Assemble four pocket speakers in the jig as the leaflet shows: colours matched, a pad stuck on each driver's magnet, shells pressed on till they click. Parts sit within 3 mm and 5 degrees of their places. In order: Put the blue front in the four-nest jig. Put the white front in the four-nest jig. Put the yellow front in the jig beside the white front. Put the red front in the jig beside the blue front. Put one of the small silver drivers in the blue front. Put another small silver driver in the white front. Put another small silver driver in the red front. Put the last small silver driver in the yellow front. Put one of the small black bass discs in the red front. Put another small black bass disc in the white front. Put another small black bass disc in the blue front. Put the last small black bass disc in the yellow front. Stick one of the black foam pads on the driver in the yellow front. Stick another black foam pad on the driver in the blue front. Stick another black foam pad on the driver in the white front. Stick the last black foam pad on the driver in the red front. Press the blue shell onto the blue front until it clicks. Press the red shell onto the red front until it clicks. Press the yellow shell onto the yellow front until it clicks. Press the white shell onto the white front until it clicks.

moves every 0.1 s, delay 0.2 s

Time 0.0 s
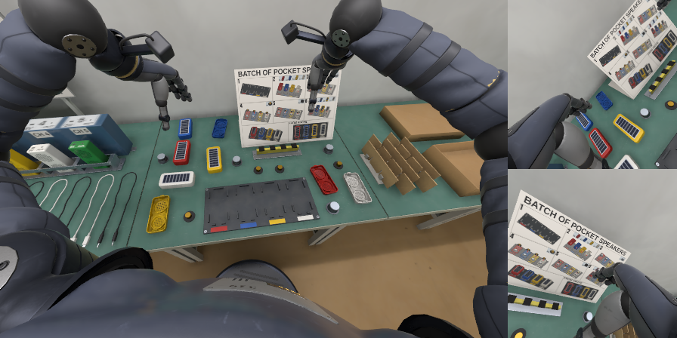C555 R540570364500600500519500598096t515488623i521606624m504606625r487607622l472604602e599545294 L450566340500600500481500402096t515512623i521394624m504394625r487393622l472396602e377554293

hold
R500497500 L500497500
R500490500e500490500 L500490500e500491500
R500482500e500482500 L500482500e500481500
R500478499e500479500 L500478499e500479500
R500481499e500481500 L500481499e500481500
R500487500e501485500 L500487500e499485499
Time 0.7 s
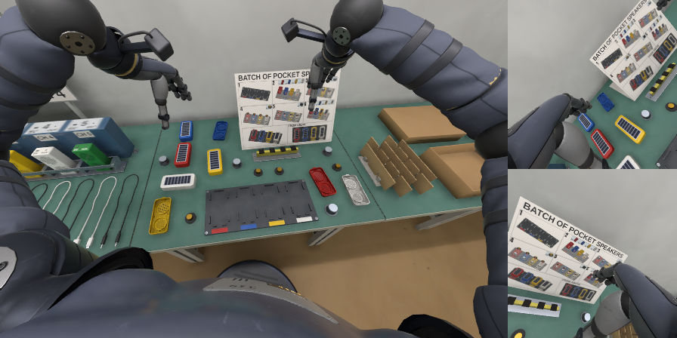C555 R540569364500600500519500598096t515488623i521606624m504606625r487607622l472604602e599544294 L450565340500600500481500402096t515512623i521394624m504394625r487393622l472396602e377554294

hold
hold
hold
hold
hold
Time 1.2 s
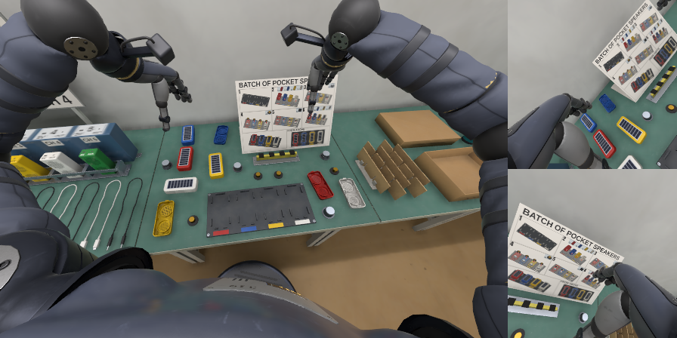C555 R540571364500600500519500598096t515488623i521606624m504606625r487607622l472604602e599545294 L450566340500600500481500402096t515512623i521394624m504394625r487393622l472396602e377555293

B500500498
B500500489
B500500474
R503500500 L502500500 B500500458
R504500499 L504500500 B500500445
B500500436
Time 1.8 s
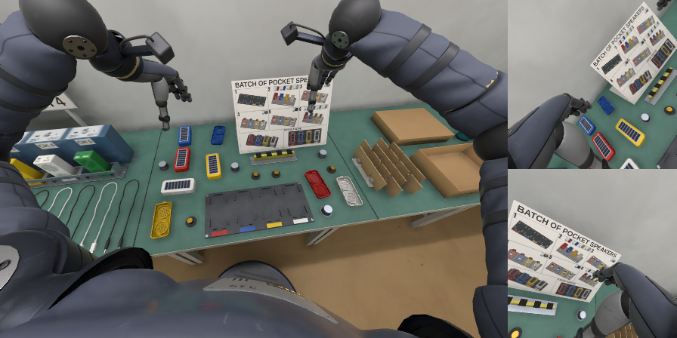C555 R540571364500600500519500598096t515488623i521606624m504606625r487607622l472604602e600545294 L450566340500600500481500402096t515512623i521394624m504394625r487393622l472396602e378555293

B500500431
L500499500 B500500428
R500499499 B500500429
B500500434
B500500442
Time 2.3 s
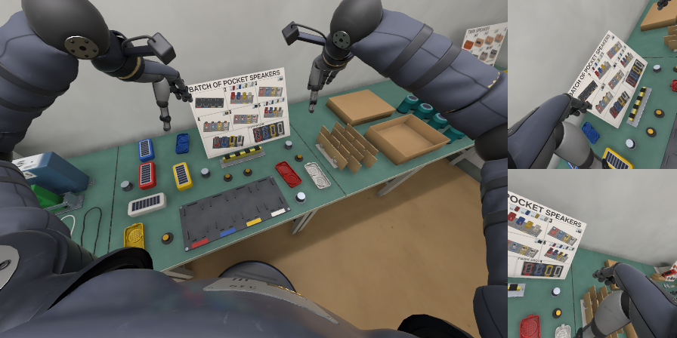C555 R541571364500600500519500598096t515488623i521606624m504606625r487607622l472604602e599545294 L451566340500600500481500402096t515512623i521394624m504394625r487393622l472396602e378555294

R499500500 B500500453
L498500499 B500500467
B500500483
R497499500 B504500495
L498500499 B514500501
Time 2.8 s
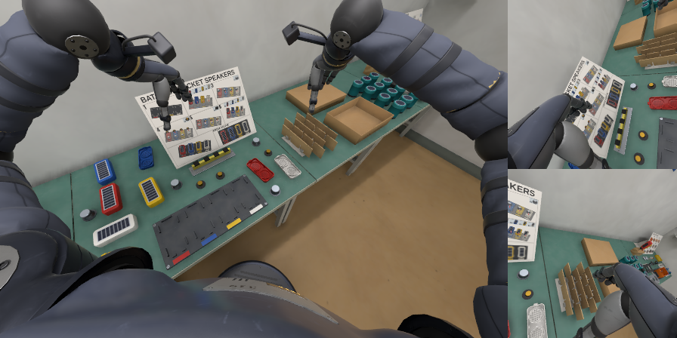C555 R541571364500600500519500598096t515488623i521606624m504606625r487607622l472604602e599545294 L450566340500600500481500402096t515512623i521394624m504394625r487393622l472396602e377555294

B529500501
R501503505 B543500501
B552500500
B557500500
B557500500
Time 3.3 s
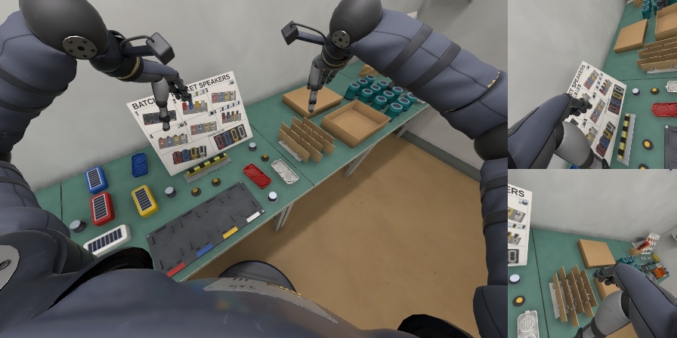C555 R540570365500600500519500598096t515488623i521606624m504606625r487607622l472604602e600545298 L450566340500600500481500402096t515512623i521394624m504394625r487393622l472396602e378555297

B553500501
B543500501
B530500500
B515500500
B504500505
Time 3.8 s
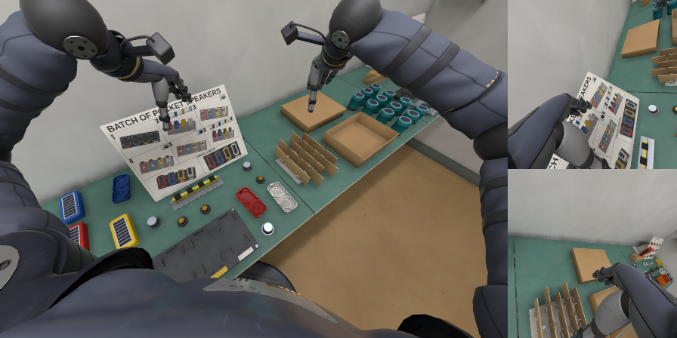C555 R540571364500600500519500598096t515488623i521606624m504606625r487607622l472604602e599545293 L450566340500600500481500402096t515512623i521394624m504394625r487393622l472396602e377555293

B500500515
B500500528
L498501502 B500500541
R498502503 B500500553
L498500500 B500500562
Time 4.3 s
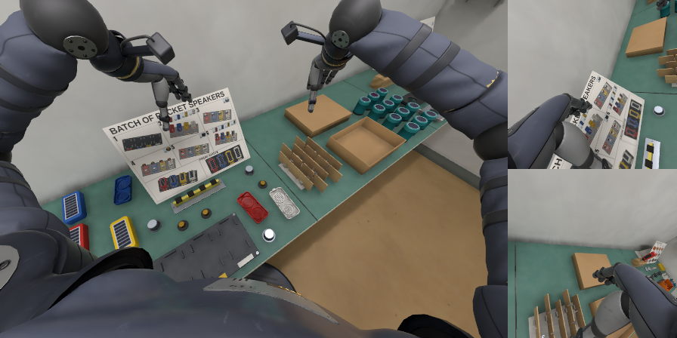C555 R540571365500600500519500598096t515488623i521606624m504606625r487607622l472604602e597545297 L450566340500600500481500402096t515512623i521394624m504394625r487393622l472396602e376555292

L498499497 B500500569
B499500574
R499499500 B499500576
B500500575
R500500500 B501500572
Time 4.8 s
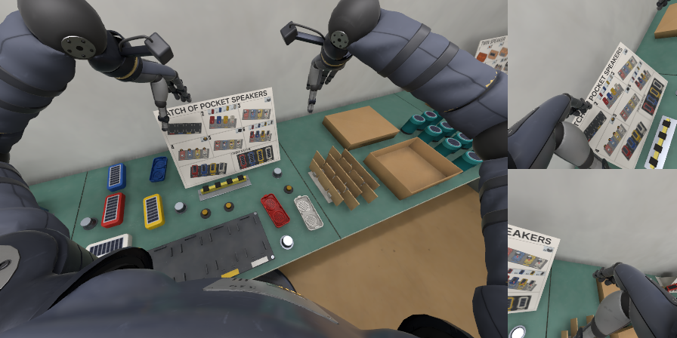C555 R540571365500600500519500598096t515488623i521606624m504606625r487607622l472604602e596545298 L450566340500600500481500402096t515512623i521394624m504394625r487393622l472396602e375555289

B500500567
B500500559
B500500549
R502500499 B500500538
L502500501 B500500525
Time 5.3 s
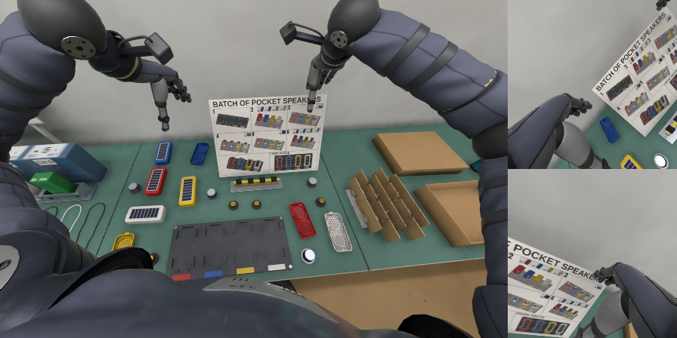C555 R540571365500600500519500598096t515488623i521606624m504606625r487607622l472604602e599545295 L450566340500600500481500402096t515512623i521394624m504394625r487393622l472396602e377555293

B500500511
R503500499 L503500500
L502499500
hold
hold
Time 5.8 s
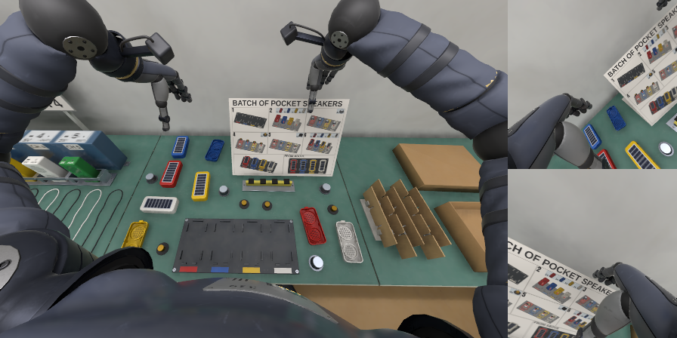C555 R540571364500600500519500598096t515488623i521606624m504606625r487607622l472604602e599545294 L450566340500600500481500402096t515512623i521394624m504394625r487393622l472396602e377555293

hold
hold
Li501500500r500505501
Lm501500500r500528499l501515506
Li502500500m502500500r501560478l505546502
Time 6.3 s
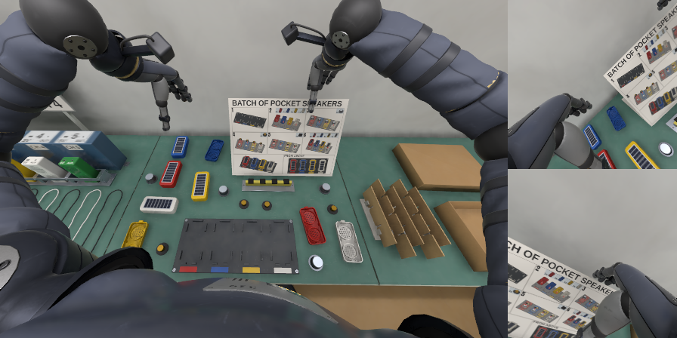C555 R541571364500600500519500598096t515488623i521606624m504606625r487607622l472604602e599545294 L450566340500600500481500402096t515512623i521394624m504394625r487393622l472396602e377555293

Lr502558452l507563477
Lr504534448l506547454
Ll503518458
Ll500500480
Lr500499497l501500496
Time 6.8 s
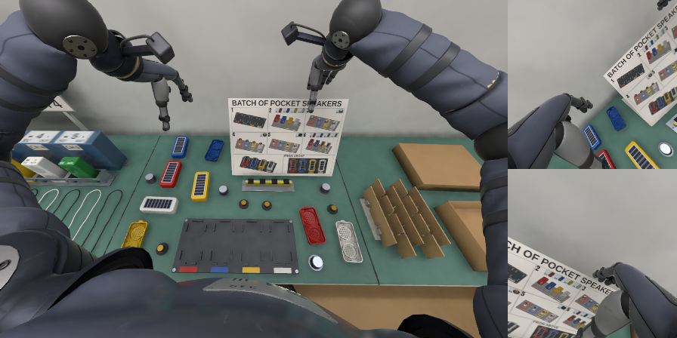C555 R541571364500600500519500598096t515488623i521606624m504606625r487607622l472604602e599545294 L450566340500600500481500402096t515512623i523394624m506394625r490460578l478461582e377555294

Ll501500498
Ri501500500r500495501 Lr500500499
Rm501500500r500472499l501485506
Ri502500500m502500500r501440477l505454502 Ll500500499
Rr502442452l507437477
Rr505467448l506453454
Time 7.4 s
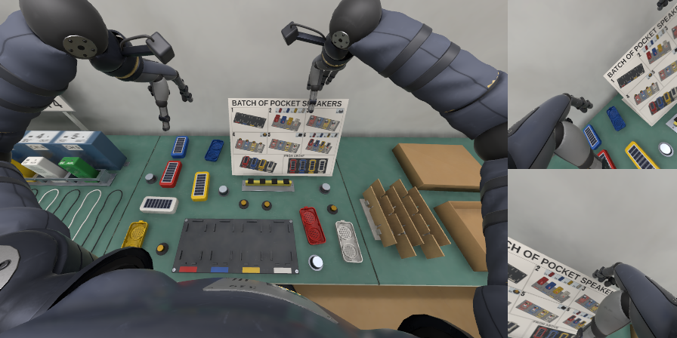C555 R541571364500600500519500598096t515488623i522605624m504606625r487597623l472601604e599545294 L450566340500600500481500402096t515512623i523394624m506394625r490460566l479461561e377555293

Rr503493469l504482458
Rr500499492
Rr500500498l501500496
Rr499500497l501500497 L499502501500501500500t500494501i501508501m500507500
L496507505500505500500t500489501m500511500
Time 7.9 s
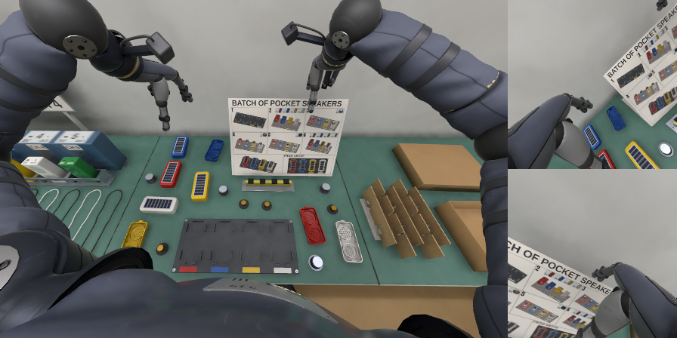C555 R541571364500600500519500598096t515488623i523606624m506606625r491540569l478539562e599545294 L450566340500600500481500402096t515512623i523394624m506394625r490460566l479461560e377555294

Rl500500499 L493514509500510500500t500492501i500507501m500505500
Rl500501500 L490520513500514500500t500495500i500503500m500505500
L489524515500516500500t500495501i500504500l500499499
L489526517501517500500t500499500i500501500m500501500
L490527517501518499500m500501500
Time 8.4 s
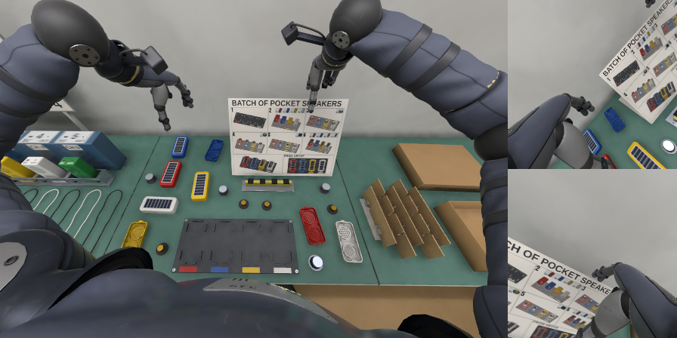C555 R541571364500600500519500598096t515488623i523606624m506606625r490540566l479538560e599545294 L448572344500600500468499405085t515503624i524403626m506402625r490460566l479461560e374556288

L491527517500518499500i500499500
L493526517500518500500
L495526517501518500500
L497527517501518500500
L498527517500518500500
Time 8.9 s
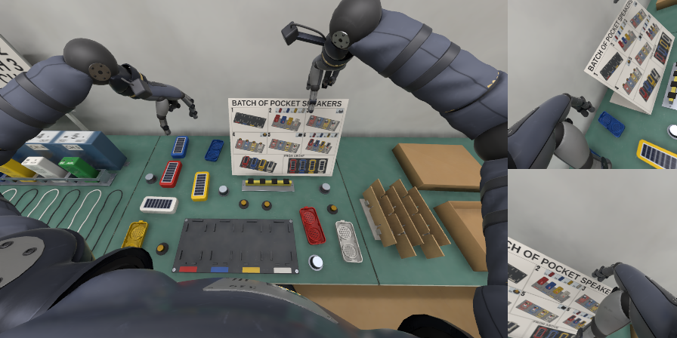C555 R541571364500600500519500598096t515488623i523606624m506606625r490540566l479539560e599545294 L443586353500600499439500421081t515501624i524405626m506405625r490460566l479460559e371559282

L499527517500518500500
L500526517500518500500
L501527516501518500500
L503526516501518500500
L505526516500518500500
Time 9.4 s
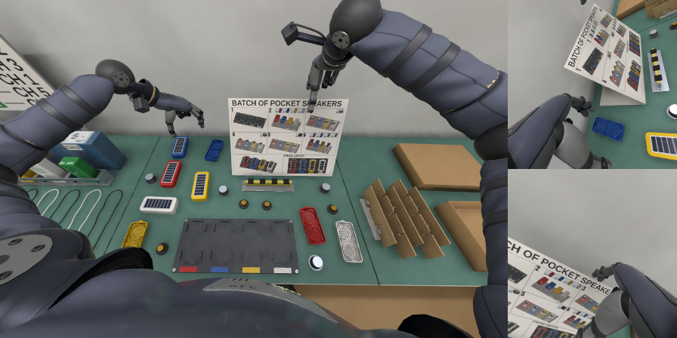C555 R541571364500600500519500598096t515488623i523606624m506606625r490540566l479539560e599545294 L442602363500600499414500449081t515501624i524405626m506405625r490460566l479460559e377567290

L506527516500518500500
L507527516501518501500
L509526516501518501500e525510523
L510526516500518500500
L512526517500518500500
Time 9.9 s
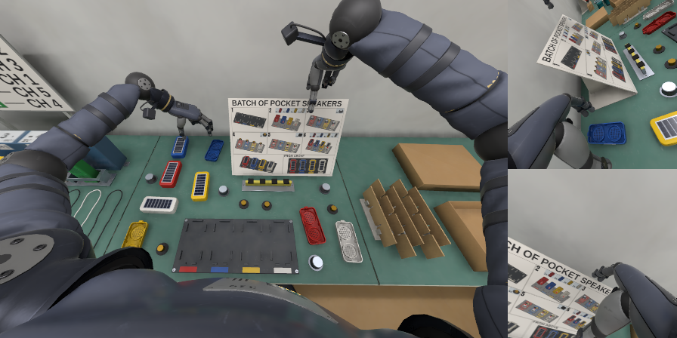C555 R541571364500600500519500598096t515488623i523606624m506606625r490540566l479539560e599545294 L445617372500600500402500481081t515501624i524405626m506405625r490460566l479460559e388575301

L513529516501517500500
L513532515501517501500
L511534512500514501500
L508530507500509500500
L503522503501504500500
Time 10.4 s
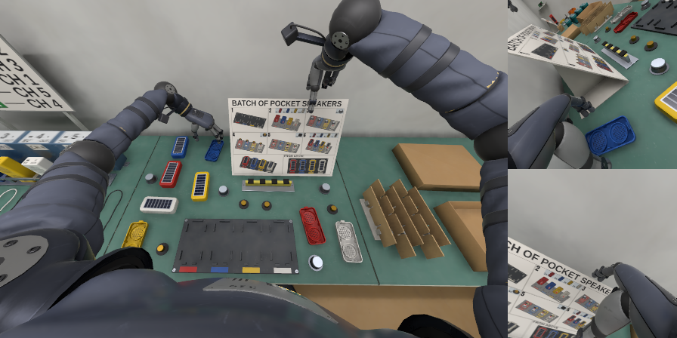C555 R541571364500600500519500598096t515488623i523606624m506606625r490540566l479539560e599545294 L451633381500600499401500513081t515501624i524405626m506405625r490460566l479460559e408581314

L500511501
hold
hold
hold
L501507499t500495500i500504500m500505500
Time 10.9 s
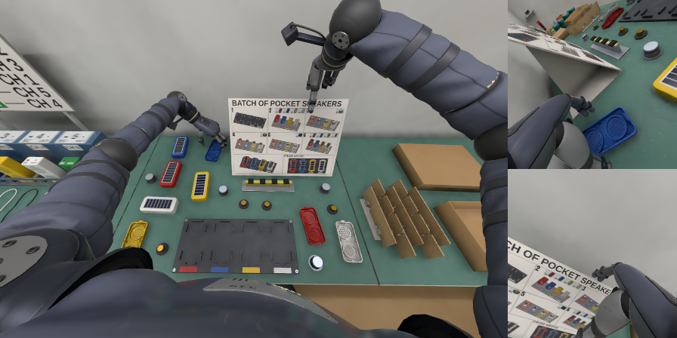C555 R541571364500600500519500598096t515488623i523606624m506606625r490540566l479539560e599545294 L452641382500600500402500519081t515501624i524405626m506405625r490460566l479460559e412583315

L500515497
L500516498t500495500i500504500m500505500
L500512499t500495500i500504500m500505500
L500506499t500495500i500504500m500505500
Lt500495500i500504500m500505500
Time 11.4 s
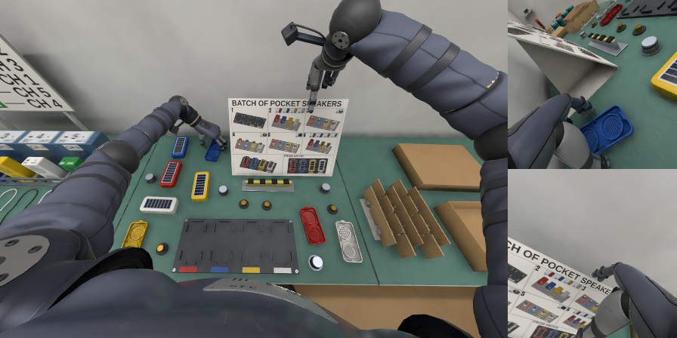C555 R541571364500600500519500598096t515488623i523606624m506606625r490540566l479539560e599545294 L452646381500600500402500519072t515497624i524409626m506410625r490460566l479460559e413584315

Lt500495500i500504500m501505500
Lt500496500i500505500m501505500
Lt500496500i500505500m500505500
Lt500496500i500505500m500505500
Lt500501500i500505500m499500500
